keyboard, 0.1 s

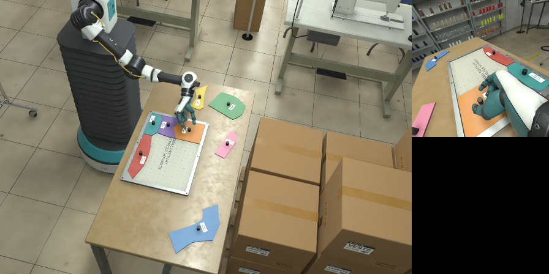R 30 1461 1223, 45 66 -60, -82 5 -57, 22, tips 14 21 124, 15 73 125, 7 44 73, -10 40 65, -21 39 58. Base. Camera 1517, 6 78 62, 100 -8 0

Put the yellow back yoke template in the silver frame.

> d1 r4 w5 q4
